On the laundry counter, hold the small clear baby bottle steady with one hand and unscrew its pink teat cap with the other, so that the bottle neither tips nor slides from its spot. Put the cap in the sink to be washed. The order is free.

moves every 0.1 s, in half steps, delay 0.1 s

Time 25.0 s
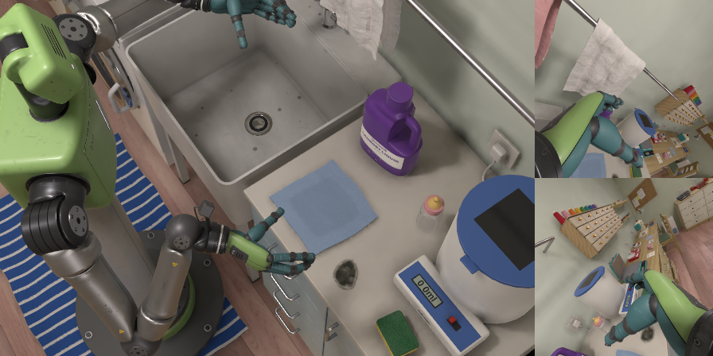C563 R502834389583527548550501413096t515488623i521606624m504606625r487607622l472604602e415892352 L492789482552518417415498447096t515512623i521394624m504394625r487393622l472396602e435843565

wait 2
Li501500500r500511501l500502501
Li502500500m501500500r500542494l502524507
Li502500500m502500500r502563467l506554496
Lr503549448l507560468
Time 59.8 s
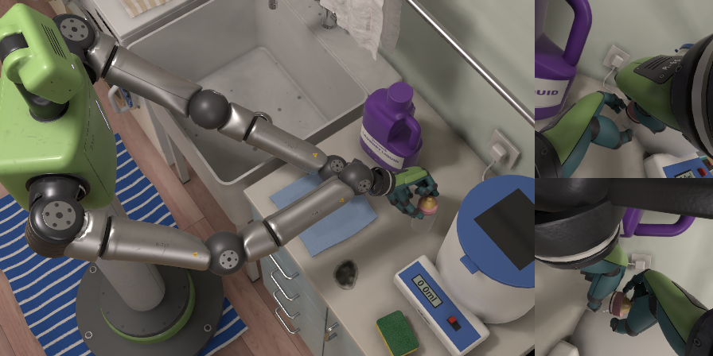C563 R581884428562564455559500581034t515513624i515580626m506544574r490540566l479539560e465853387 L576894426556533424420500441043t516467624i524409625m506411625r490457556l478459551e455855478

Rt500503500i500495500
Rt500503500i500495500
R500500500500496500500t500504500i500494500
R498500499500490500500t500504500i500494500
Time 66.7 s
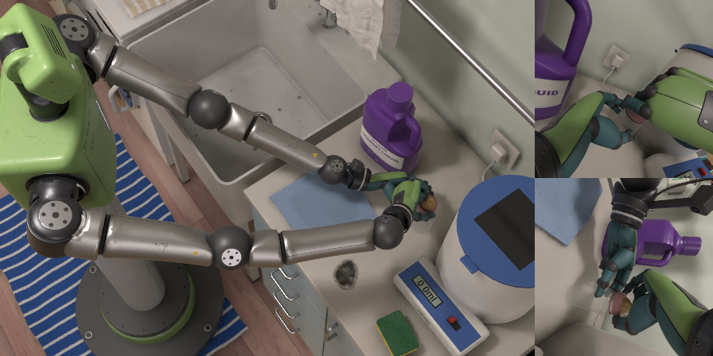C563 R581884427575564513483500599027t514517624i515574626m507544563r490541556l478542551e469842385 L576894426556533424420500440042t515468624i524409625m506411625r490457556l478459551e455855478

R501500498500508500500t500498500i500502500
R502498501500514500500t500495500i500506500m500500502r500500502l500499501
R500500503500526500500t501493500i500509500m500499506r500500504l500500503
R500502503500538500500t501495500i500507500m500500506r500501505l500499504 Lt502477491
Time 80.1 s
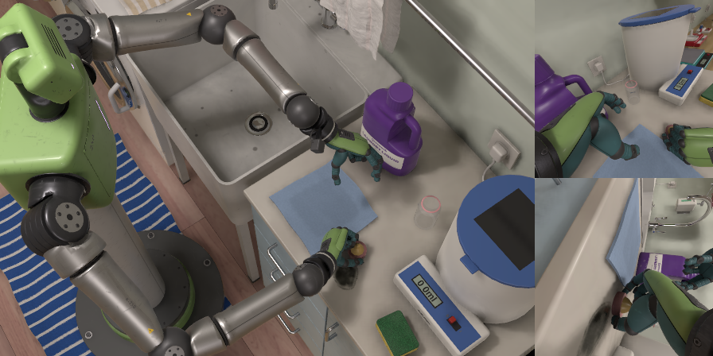C563 R540910409576564510487499599029t515516624i515575625m507545563r490543556l478542551e436868339 L539877440509591459401505491072t515495625i523405626m506410625r490460566l478461559e460838528

R489488498t500489500i500513500m500500506r500498506l501498505 L501502496503502503500t499505499i500497499m500498500r500500501l500500501
R477480496t500492500i500509500m500500506r500498504l500498504 L501502493i500500499
R466470494499500502500m500500506r500498506l501499506 L499504489503502500500i500501500
R456458483t500499500r500499505 L500508482504502501500t500502500
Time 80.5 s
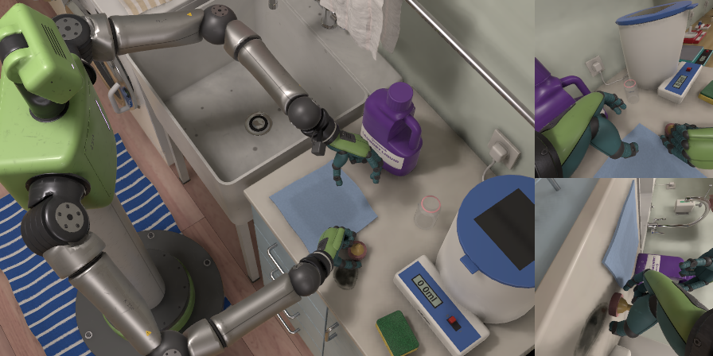C563 R537908409576564510487499599046t515505624i515588626m507544569r490541560l478540555e435866336 L540877439507592460400504492069t515494624i523408625m506411625r490460566l479461559e461837527

R449448474499498502500m500499503l501500504 L502512473506502502500
R446442464499496504500r500500502 L503516460509504502500
R450440457499496507500r500500501 L504520453509506502500
R455438451499496510500r500500501 L505524443510508504500
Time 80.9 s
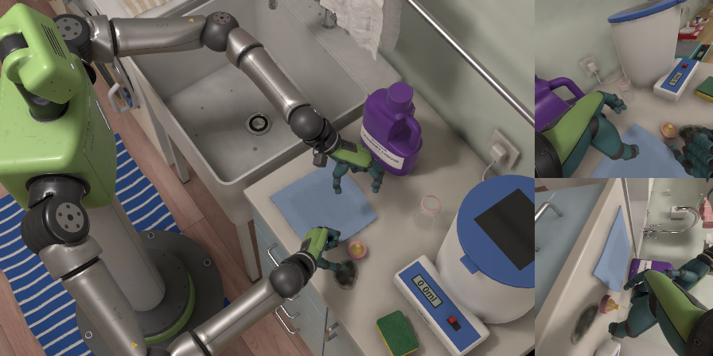C563 R527897404575566510486500599047t515504624i515589626m507543574r490540565l479539559e428860326 L540880433505593464400504495070t515496624i523410626m506411625r490460566l479461560e463837520

R459440446499496510500 L504524440511508502500
R461442445499496510500 L504528440511506502500
R462442446498496509500 L503534444510506504500e503498426
R467450456499496507500 L502538452507504504500
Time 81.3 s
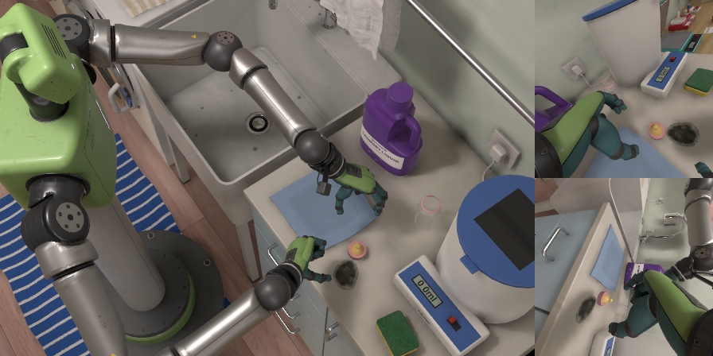C563 R517884392570571511484500599047t515504624i515589626m507543574r490540566l479539560e420849316 L541885421501596472400502501070t515496624i523410626m506411625r490460566l479461560e464838505

R473458464500496506500 L503540460504502501500
R481472473500496506500 L502540470503502500500
R489484482 L501534480
R495492493 L502524489
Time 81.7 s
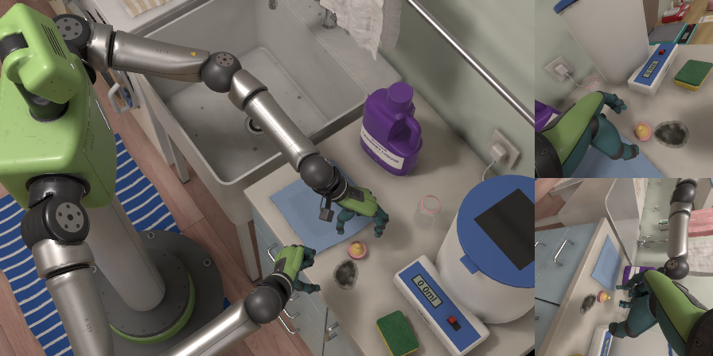C563 R511875384566574513481500598047t515504624i515589626m507543574r490540566l479539560e415842311 L541894412499597476400500503070t515496624i523410626m506411625r490460566l479461560e463839492

L501514493
R500500500 L500506497
hold
R500500500 L500502500
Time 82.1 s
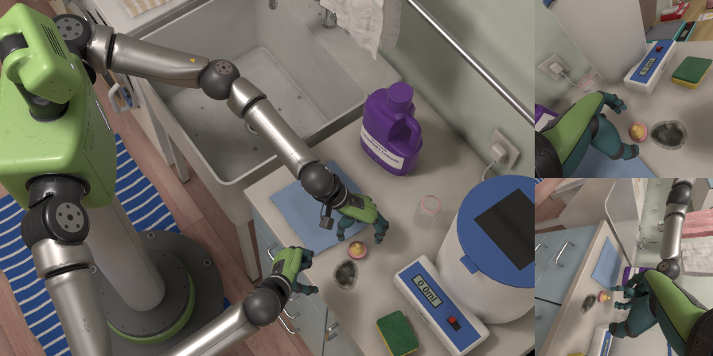C563 R510874383566574513480500598047t515504624i515589626m507543574r490540566l479539560e414841311 L541897410499597476400500503070t515496624i523410626m506411625r490460566l479461560e462841490

hold
Lt500498500i500501500m500502500
L498504499i501500500m500501500
L497510497t501489500i500504500m500505500r500500499l500500499
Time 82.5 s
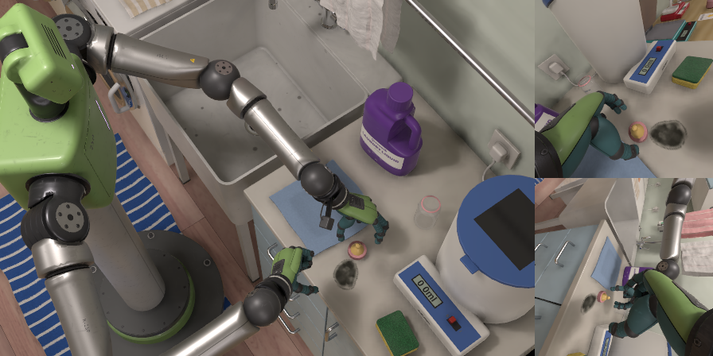C563 R510874383566574513481500598047t515504624i515589626m507543574r490540566l479539560e414841311 L541898410499597476400500503070t515496624i523411626m506411625r490460566l479461560e462841489

L497524495t500497500i500503500m500503500r499500500l500501500
L498534493t500492500i500504500m500505500r500500499l500500499
L497536492t500503500i500501500m500501500r500500501l500500501
L498532493t500503500m500499500
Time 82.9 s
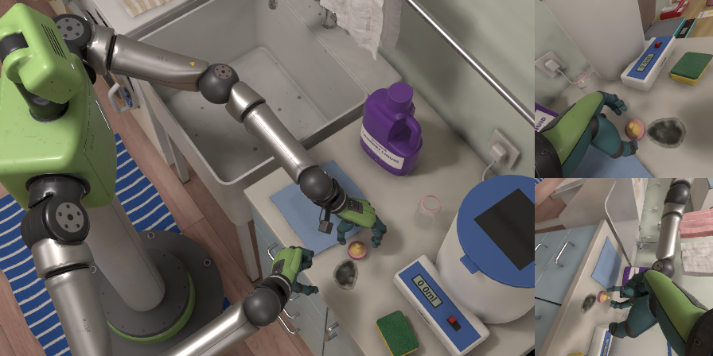C563 R510874383566574513481500598047t515504624i515589626m507543574r490540566l479539560e414841311 L540902409499597476400500503059t515489624i524414626m506415625r490460565l479461559e461844488

L500528494
L500522494m500499500
L498516496
L500510500
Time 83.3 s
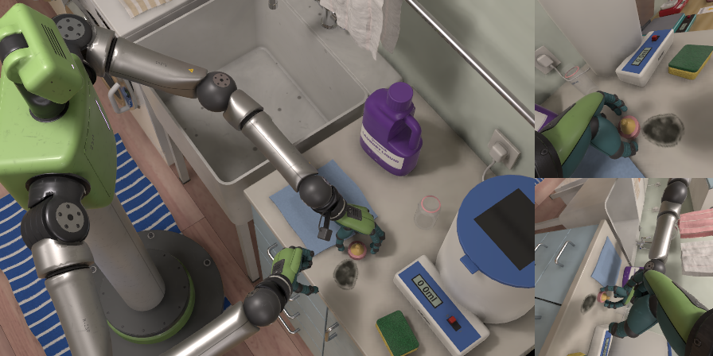C563 R510874383566574513481500598047t515504624i515589626m507543574r490540566l479539560e414841311 L540908408499597476400500504062t515491624i524415626m506415625r490460566l478461560e460846484

L500504500
hold
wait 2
Lt500495500i500504500m500504500
Li500505500m500505500
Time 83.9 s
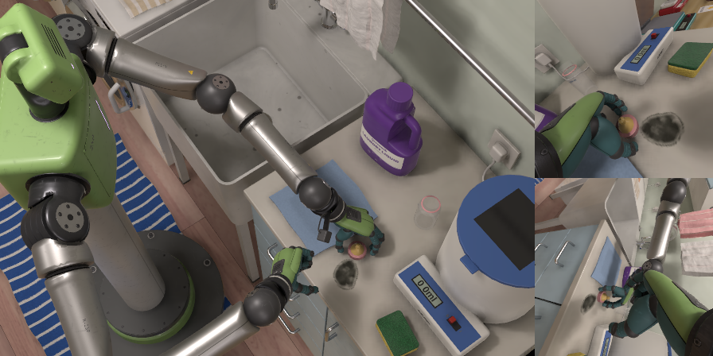C563 R510874383566574513481500598047t515504624i515589626m507543574r490540566l479539560e414841311 L540910408499597476400500503062t515492624i524415626m506415625r490460566l478461560e459847484

Lt500495500m500505500
Lt500496500i500505500m500505500
Lt500496500i500505500m500505500
Lt500496500i500505500m500505500
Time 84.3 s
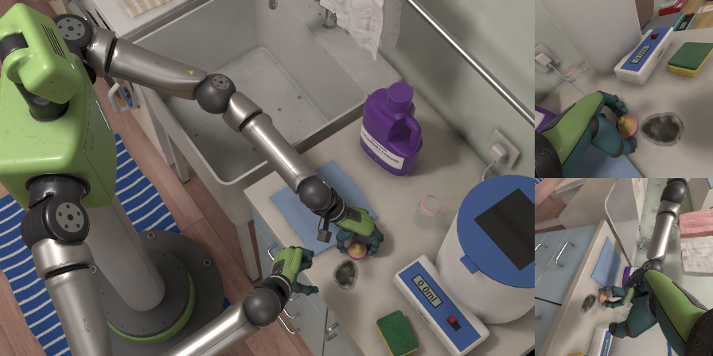C563 R510874383566574513481500598047t515504624i515589626m507543574r490540566l479539560e414841311 L540909408499597476400500503051t515486624i524420626m506420625r490460566l478461560e459847484

Lt500496500i500505500m500505500
Lt500496500i500505500m500505500
Lt500501500i500505500m500505500
Lt500498500i500501500m500501500l500500499
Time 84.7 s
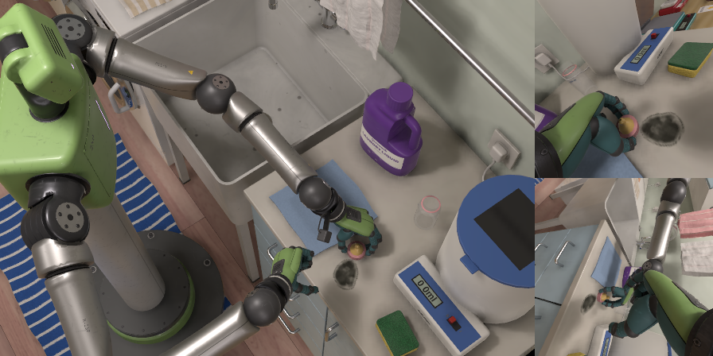C563 R510874383566574513481500598047t515504624i515589626m507543574r490540566l479539560e414841311 L540909408499597476400500503041t515483625i524426626m506426625r490460566l478461560e459847484

Lt500490498i500503499m500503499r500500498l501500498
Lt501482497i499505499m500505498r500500497l501500497
Lt501481496i499508498m500507497r500500497
Li499510498m500509497r500500497l501500497
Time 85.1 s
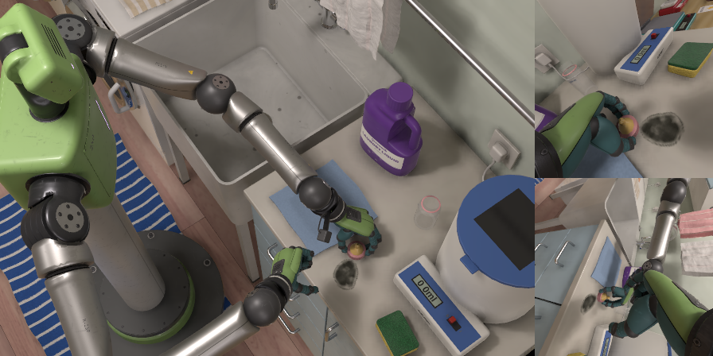C563 R510874383566574513481500598047t515504624i515589626m507543574r490540566l479539560e414841311 L540909408499597476400500503039t515481624i524427625m506427625r490460565l479461558e459847484

Lr500500497
Lr500500497l500500498
L500498500r500500497l500500498
L500494500
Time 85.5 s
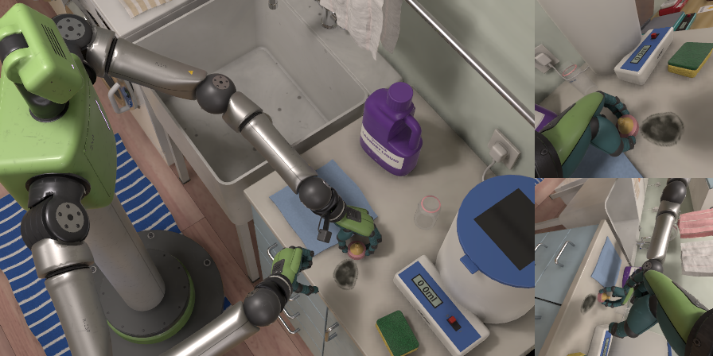C563 R510874383566574513481500598047t515504624i515589626m507543574r490540566l479539560e414841311 L540910408499597476400500503038t515481624i524428625m506427625r490460561l479461555e459847484

L501488498r500499497l500499498
L500478500e508484507
L500472500
L502470501t502483497r500499499l500499498
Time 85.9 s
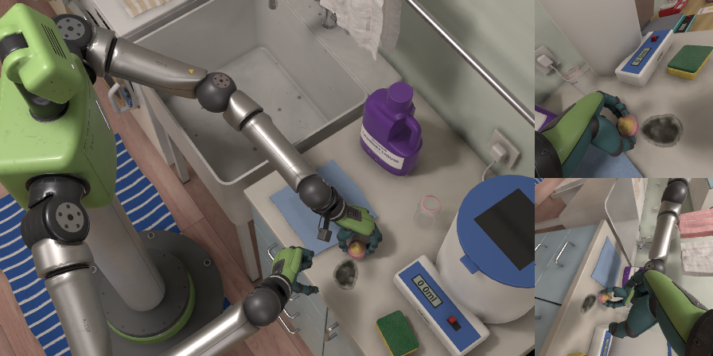C563 R510874383566574513481500598047t515504624i515589626m507543574r490540566l479539560e414841311 L540907407499597476400500503038t515481624i524428625m506427625r490460558l479460553e460845485

L500476500
L500488500
Lr499499499l500499500
L500500500
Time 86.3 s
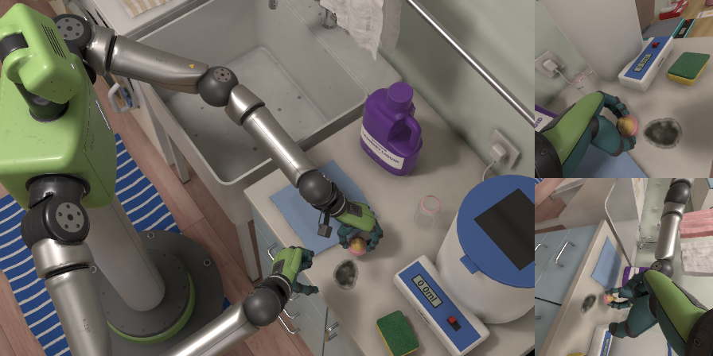C563 R510874383566574513481500598047t515504624i515589626m507543574r490540566l479539560e414841311 L540902408499597476400500503038t516481624i524428625m506427625r490459557l478459551e461843486

hold
L500496500
L500486500
L499470502
L496448507498500499500
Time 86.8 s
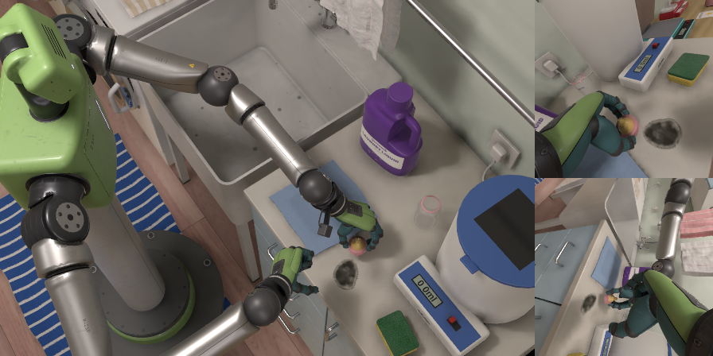C563 R510874383566574513481500598047t515504624i515589626m507543574r490540566l479539560e414841311 L540901408499597476400500503038t516481624i524428625m506427625r490458556l478458551e461843487

L487438521498500493500
L471450549496500486500e511484600
L454470574494500482500
L447492589493500478500
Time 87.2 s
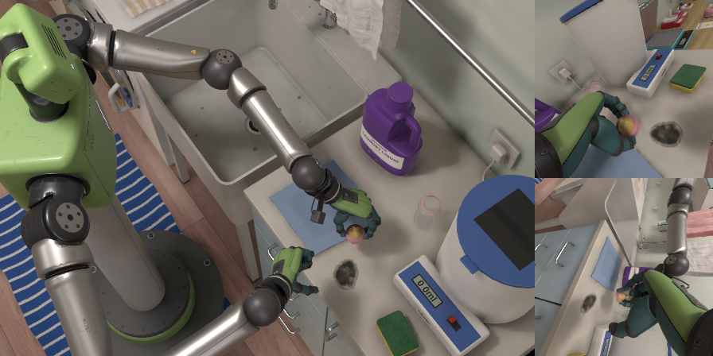C563 R510874383566574513480500598047t515504624i515589626m507543574r490540566l479539560e414841311 L537890413505597474400506503038t516481624i524428625m506427625r490458556l478458551e464839499

L441506592493500475500
L440514591494500476500e461532625
L440514594494500476500e451530617
L440512594494500476500e441532610
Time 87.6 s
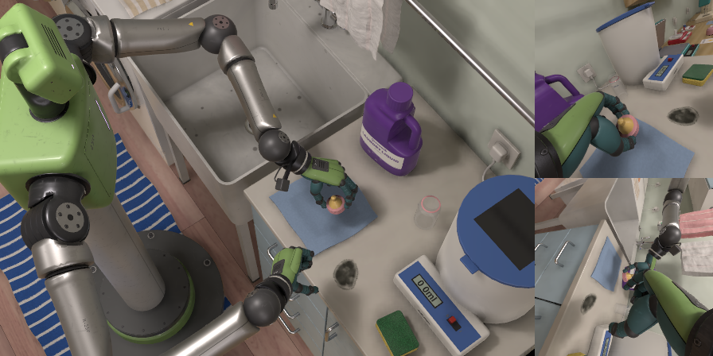C563 R510874383566574513480500598047t515504624i515589626m507543574r490540566l479539560e414841311 L526889432522593469403524502038t516481624i524428625m506427625r490458556l478458551e459844528

L441512592493502478500e432532605
L441512592494502479500e427524599
L444510592497500482500e425516589
L444508592499498486500e422506583
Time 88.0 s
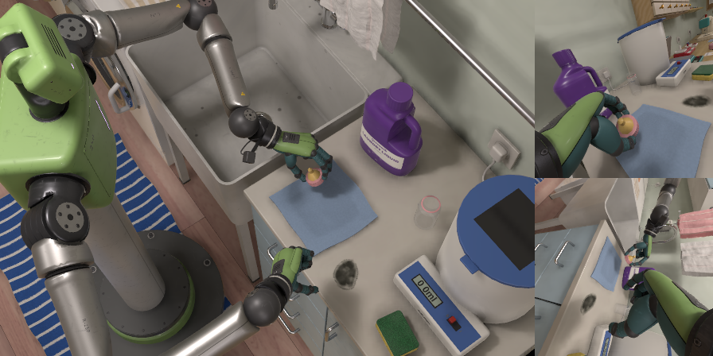C563 R510874383566574513480500598047t515504624i515589626m507543574r490540566l479539560e414841311 L514891452537586465408540501038t516481624i524428625m506427625r490458556l478458551e445850551

L444506592502498489500e420498579
L444506589504500493500e420488574
L445506590507500495500e420478568
L445504590507498498500e419470562
